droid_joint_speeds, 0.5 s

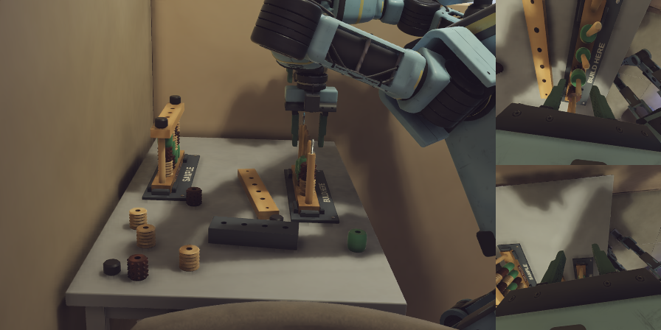R joints 139 3 -100 55 -70 93 -89, 606 -20 221, 0 1 -100, -65 -76 -1, 50. L joints -22 126 56 132 105 -75 21, 385 238 139, 0 0 -100, -75 -66 0, 47. Torso joints 366. Base. Camera -374 1301 504, 63 -71 -31, -74 -67 3

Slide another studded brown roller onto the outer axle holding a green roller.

[-0.01, 0.00, 0.00, 0.00, 0.00, 0.00, 0.00, 0.54, 0.20, -0.11, 0.11, -0.28, 0.26, -0.34, -0.11, 0.55, 0.002, 0.000, 0.000, 0.000]
